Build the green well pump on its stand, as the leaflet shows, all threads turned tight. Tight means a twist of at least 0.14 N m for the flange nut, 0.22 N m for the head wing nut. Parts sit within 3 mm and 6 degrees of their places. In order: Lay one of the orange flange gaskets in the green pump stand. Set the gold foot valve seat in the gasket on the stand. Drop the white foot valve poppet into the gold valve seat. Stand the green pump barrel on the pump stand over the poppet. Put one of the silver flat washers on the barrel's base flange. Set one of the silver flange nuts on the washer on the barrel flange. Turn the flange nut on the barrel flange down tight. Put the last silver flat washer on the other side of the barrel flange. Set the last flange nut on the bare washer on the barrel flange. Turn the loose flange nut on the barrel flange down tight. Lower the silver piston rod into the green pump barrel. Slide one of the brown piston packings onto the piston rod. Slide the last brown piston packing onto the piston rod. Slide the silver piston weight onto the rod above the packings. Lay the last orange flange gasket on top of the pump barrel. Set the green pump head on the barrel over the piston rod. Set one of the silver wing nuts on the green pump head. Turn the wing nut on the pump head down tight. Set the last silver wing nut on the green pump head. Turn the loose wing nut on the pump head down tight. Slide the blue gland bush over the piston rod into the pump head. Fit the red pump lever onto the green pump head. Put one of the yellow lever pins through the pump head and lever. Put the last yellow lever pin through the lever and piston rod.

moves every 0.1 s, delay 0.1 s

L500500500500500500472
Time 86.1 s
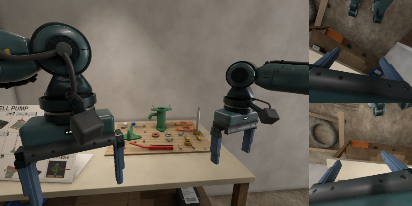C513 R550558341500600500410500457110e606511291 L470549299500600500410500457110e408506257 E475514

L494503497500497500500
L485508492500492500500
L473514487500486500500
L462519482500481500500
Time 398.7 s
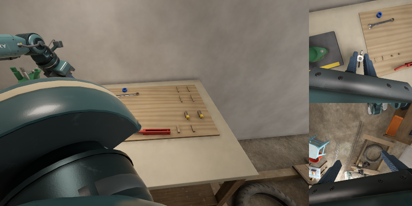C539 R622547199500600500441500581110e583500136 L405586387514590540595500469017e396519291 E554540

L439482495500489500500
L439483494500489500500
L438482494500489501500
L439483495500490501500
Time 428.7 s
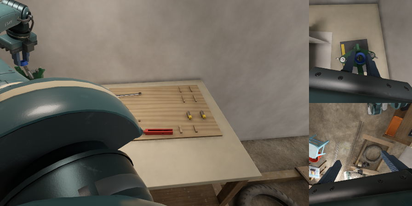C539 R622547199500600500441500581110e583500136 L358569397452587512523499597029e406523318 E554540

L500506500e498507499
L500505500e498507499
L500506500e499504500
L500506500
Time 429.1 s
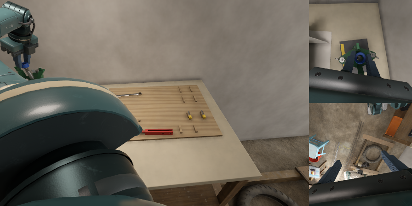C539 R622547199500600500441500581110e583500136 L358571397452587512523499597029e405525318 E554540

L501506500
L501506500
L500506500
L499506500
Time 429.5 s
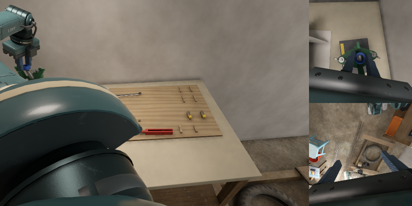C539 R622547199500600500441500581110e583500136 L359574397452587512523499597029e405525318 E554540

L500506500
L500506500
L500505500
L500506500
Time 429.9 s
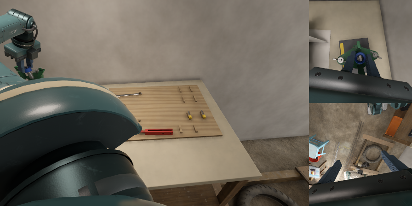C539 R622547199500600500441500581110e583500136 L358576397452587512523499597029e405526318 E554540

L500506500
L500506500
L500505500
L501506500
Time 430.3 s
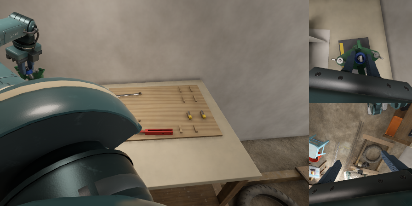C539 R622547199500600500441500581110e583500136 L358579397452587512523499597029e405527318 E554540

L500506500
L500506500
L500506500
L500506500
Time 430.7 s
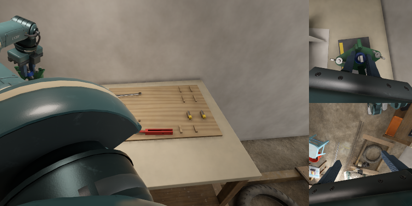C539 R622547199500600500441500581110e583500136 L359581397452587512523499597029e405527318 E554540

L500506500
L500506500
L500505500
L500505500
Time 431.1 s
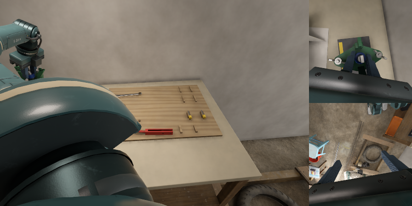C539 R622547199500600500441500581110e583500136 L359584397452587512523499597029e405528318 E554540

hold
L500500500
hold
hold
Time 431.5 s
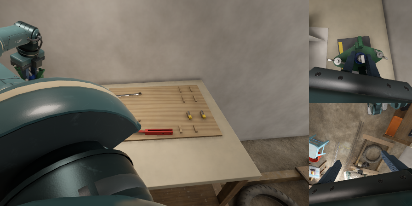C539 R622547199500600500441500581110e583500136 L359584397452587512523499597029e405528318 E554540

hold
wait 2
L499500500500500500510
L499500500500500500508
hold
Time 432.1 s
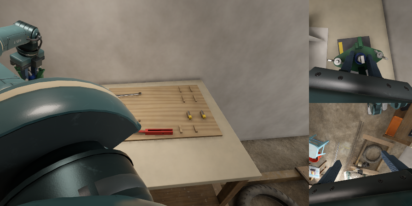C539 R622547199500600500441500581110e583500136 L358584397452587512523499597037e405528318 E554540

hold
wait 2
L500488500
L501475500500500500497
L504461498500500499500
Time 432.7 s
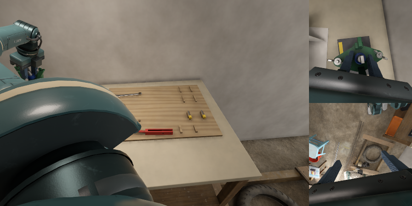C539 R622547199500600500441500581110e583500135 L358581397452587512523499597037e405526318 E554540

L511457496499500498500
L531470491499499494500
L550490485498497491500e492492484
L559509482497497489500
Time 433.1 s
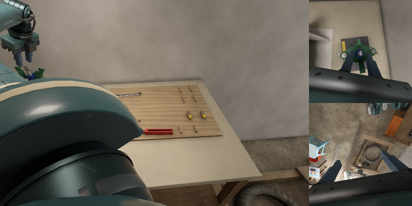C539 R622547199500600500441500581110e583500136 L367567395457590511522499597034e404520314 E554540

L561520482497497488500
L560526482497497488500
L561528482498496488500
L560529482498496489500e495510494
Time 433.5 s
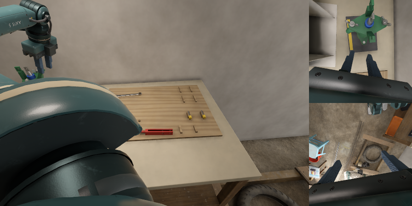C539 R622547199500600500441500581110e583500136 L392575387471596506518499598034e401522309 E554540

L561530482498497488500
L560529482498497488500
L559528482498497488500
L560528482498497488500
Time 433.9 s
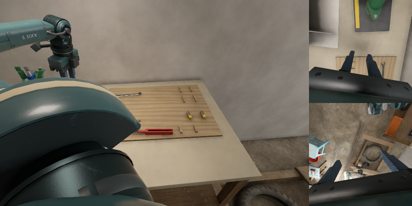C539 R622547199500600500441500581110e583500136 L417586380486599503513499599034e400525308 E554540

L560527483498497488500e501513507
L560527483498497488500
L560527483499497488500
L558526483499497489500
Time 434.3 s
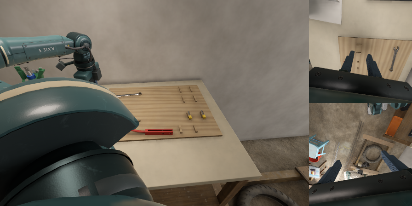C539 R622547199500600500441500581110e583500135 L442598373503600500509499600034e400529311 E554540

L560526483499497488500
L559526483499497488500e509510517
L558526483499497489500e510511519
L559526483500497489500e513509522
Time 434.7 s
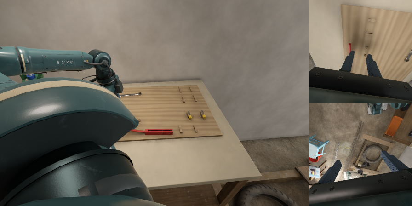C539 R622547199500600500441500581110e583500136 L467608366519598500504500600034e404532318 E554540

L558525484500497488500e518509525
L551523486500498490500
L544520488500498491500
L532517491500498493500
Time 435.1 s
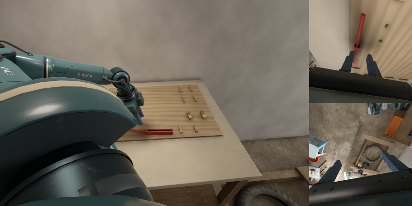C539 R622547199500600500441500581110e583500136 L490618360533594500500500600034e411536328 E554540

L519515494500499496500
L508510498
hold
L500500500
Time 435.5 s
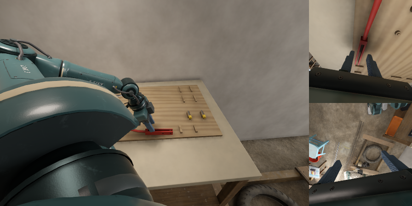C539 R622547199500600500441500581110e583500136 L497624358538592501499500600034e415537332 E554540

hold
L500501500
L500510501
L501519500
L501521500500499500500
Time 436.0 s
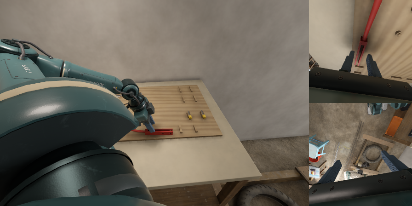C539 R622547199500600500441500581110e583500136 L497626358538592501499500600034e417537334 E554540

L500518500
L499510500
hold
L500500500
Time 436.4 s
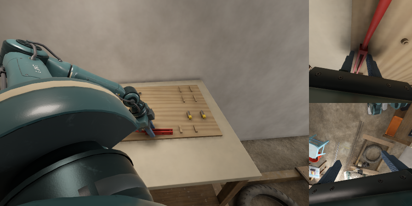C539 R622547199500600500441500581110e583500136 L497632358538592501498500600034e418538336 E554540

L500500500500500500466
hold
hold
hold
hold
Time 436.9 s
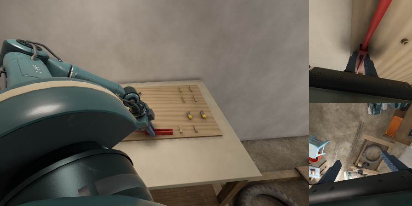C539 R622547199500600500441500581110e583500136 L497632358538592501498500600018e418538336 E554540

hold
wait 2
L500493500
L500487500
L501484501
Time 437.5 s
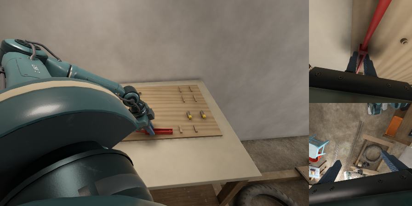C539 R622547199500600500441500581110e583500135 L497630358538592501498500600018e417538334 E554540

L500486500
L500490500
hold
hold
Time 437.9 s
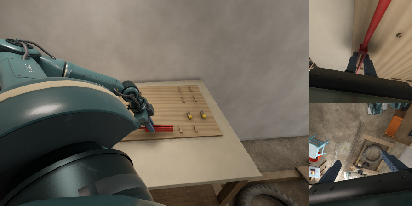C539 R622547199500600500441500581110e583500135 L497626358538592501498500600018e416537333 E554540

hold
R500498500 L500497500
R500491500e500491500 L500491500e499493499
R500482500e500482500 L500482500e499484499
R500476500e500477500 L500475500e499478499
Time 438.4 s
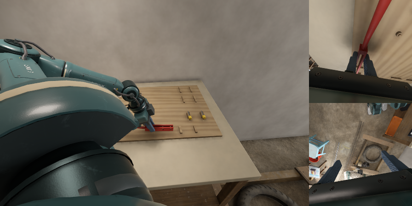C539 R622546199500600500441500581110e583500136 L497626358538592501498500600018e416537333 E554540

R500475499e499477500 L500473499e498478498
R500476499e499477500 L500474500e498478498
R500479500e500478500 L500478500e500478500
R500488500e501484499 L500487500e502481502
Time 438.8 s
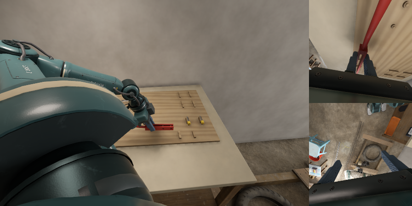C539 R622546199500600500441500581110e583499136 L497625358538592501498500600018e415537332 E554540

hold
L500499500
R500500500
hold
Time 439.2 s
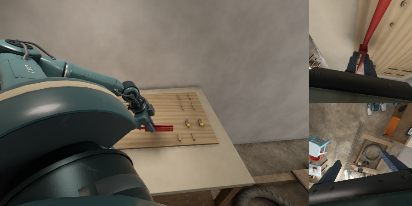C539 R622547199500600500441500581110e583500135 L497626358538592501498500600018e416537333 E554540

hold
L489495503500508500500
L477490506500516500500
L465485509500524500500
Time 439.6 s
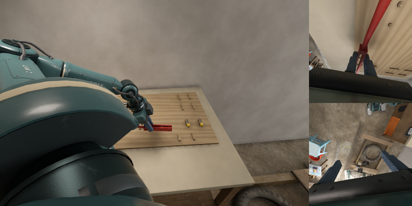C539 R622547199500600500441500581110e583500136 L493625359538593497509500600018e413536331 E554540

L459482511500529500500
L456481512500532499500e488500486
L454481512500533500500e491502489
L453481512500534500500e494502493
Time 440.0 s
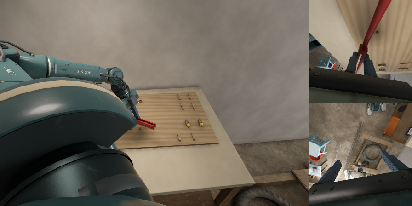C539 R622547199500600500441500581110e583500136 L475617364533592481551500586018e408536325 E554540

L452480513500534500500e497501496
L452481513500533500500
L452481513500533501500
L451481514501534501500
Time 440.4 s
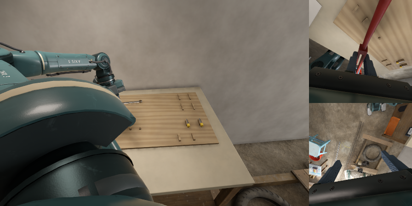C539 R622547199500600500441500581110e583500136 L454609369521592468585499552018e408536324 E554540

L451481515501534501500
L451481515500534501500e503501504
L451481515500534501500e503502504
L450481516500534501500
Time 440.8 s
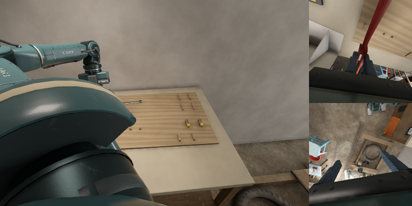C539 R622547199501600500441500581110e583500135 L434602375504593463600499507018e409536325 E554540

L449481517500534501500
L451481517500533501500
L451481517501533501500
L450481518501534501500
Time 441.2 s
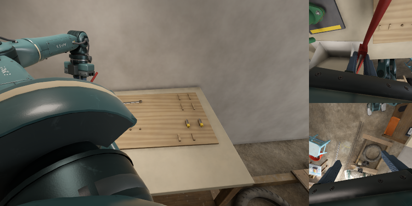C539 R622547199500600500441500581110e583500135 L414594381486593466592499460018e410534326 E554540

L450480518500534501500
L451480519500534501500e501498501
L451480519500534502500e500499499
L451481519501534502500
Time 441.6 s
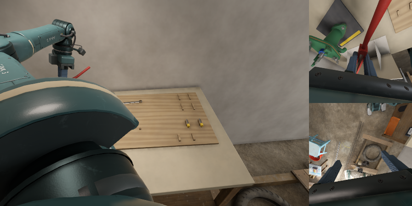C539 R622547199500600500441500581110e583500135 L394586389472593476563499422018e410533326 E554540

L451481519501534501500
L454483519501533501500
L457487518500531502500
L471499513500521502500
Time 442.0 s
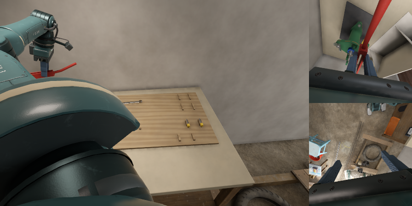C539 R623547199500600500441500581110e583500136 L375580396465593492521500402018e410531327 E554540

L486510508501510502500
L496510505501504501500
hold
hold
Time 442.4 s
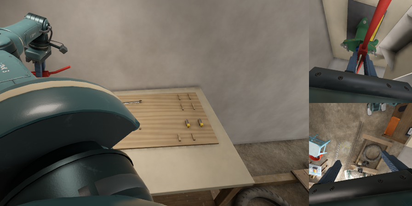C539 R622547199500600500441500581110e583500135 L371583398463593496511501401018e411532327 E554540

hold
L501500500
L501503500
L501505500
L500505500
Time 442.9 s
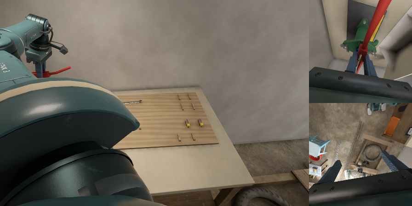C539 R622547199500600500441500581110e583500135 L371584398463593496511501401018e411532327 E554540

L500505500
L500505499
L501505499
L501504500
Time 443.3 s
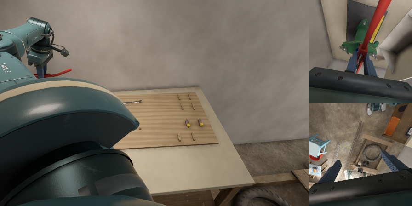C539 R623547199500600500441500581110e583500135 L371587398463593496511501401018e411533327 E554540

L500504500
L500505500
L500505500
L500504500
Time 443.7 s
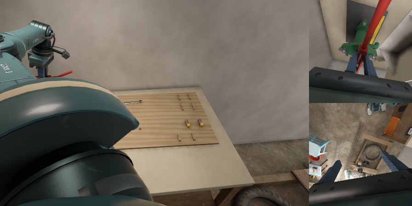C539 R623547199500600500441500581110e583500136 L371590398463593496511501401018e411534327 E554540

L500504500
hold
L500499500
L500499500
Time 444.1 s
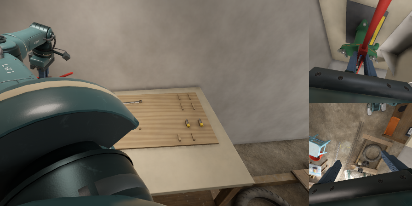C539 R622547199500600500441500581110e583500136 L371590398463593496511501401018e411534328 E554540

hold
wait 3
L500500500500500500510
L500500499500500501509
hold
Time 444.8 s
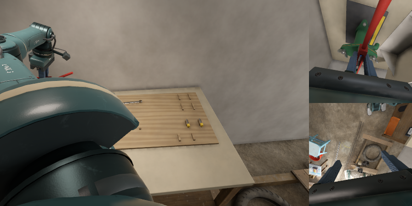C539 R622547199500600500441500581110e583500136 L371590398463593496511501401026e411534327 E554540

L500500500
hold
hold
hold
